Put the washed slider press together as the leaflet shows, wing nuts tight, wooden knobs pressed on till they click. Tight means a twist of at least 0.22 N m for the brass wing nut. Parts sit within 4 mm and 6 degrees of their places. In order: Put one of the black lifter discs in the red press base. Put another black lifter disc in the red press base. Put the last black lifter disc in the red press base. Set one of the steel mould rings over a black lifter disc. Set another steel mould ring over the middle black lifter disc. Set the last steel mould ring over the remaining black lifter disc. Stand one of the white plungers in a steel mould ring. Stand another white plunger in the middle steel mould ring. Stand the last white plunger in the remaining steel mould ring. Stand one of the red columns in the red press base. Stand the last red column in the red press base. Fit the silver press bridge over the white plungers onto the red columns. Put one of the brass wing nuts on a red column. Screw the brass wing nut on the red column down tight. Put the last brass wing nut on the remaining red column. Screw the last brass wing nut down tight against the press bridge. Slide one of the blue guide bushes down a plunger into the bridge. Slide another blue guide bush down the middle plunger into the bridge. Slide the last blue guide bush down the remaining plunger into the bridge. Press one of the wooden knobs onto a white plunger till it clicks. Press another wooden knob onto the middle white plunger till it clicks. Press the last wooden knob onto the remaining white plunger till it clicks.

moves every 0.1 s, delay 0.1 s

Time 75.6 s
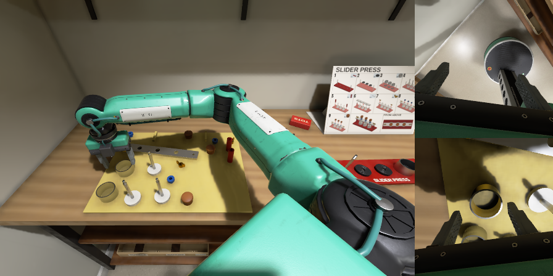C541 R427621348500600500598500521075e518570365 L387554234500600500580500560110e384507141 E463542

R503515502
R502511500
R501506500
hold
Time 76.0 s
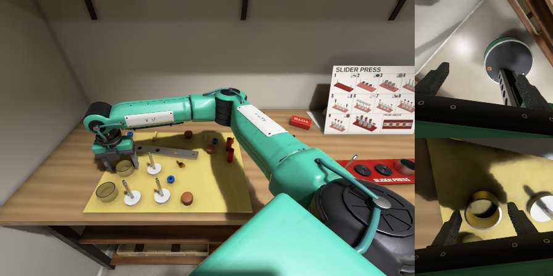C541 R428627349500600500598500521075e519573365 L387554234500600500580500560110e384507141 E463542

hold
R502499500500499500470
hold
hold
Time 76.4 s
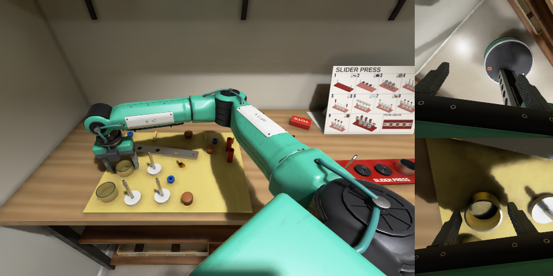C541 R428628349500600500598500521066e519573365 L387554234500600500580500560110e384507141 E463542

hold
hold
hold
R502493500
R504485502500501500500
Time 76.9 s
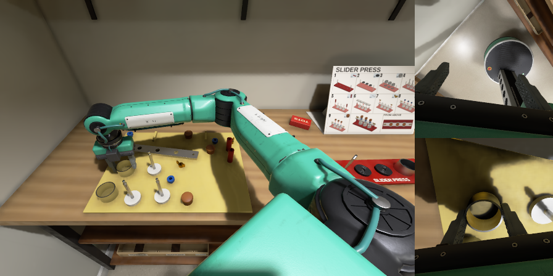C541 R428628349500600500598500521056e519573365 L387554234500600500580500560110e384507141 E463542

R513477508
R524473515500501500500
R535476522500502500500
R542483526499503500500
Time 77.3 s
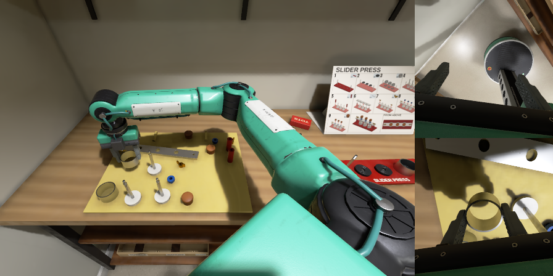C541 R435618354500600500598500520056e524569367 L387554234500600500580500560110e384507141 E463542

R546487528499504500500
R547489528500504500500
R548490527500504500500
R549490525500505499500
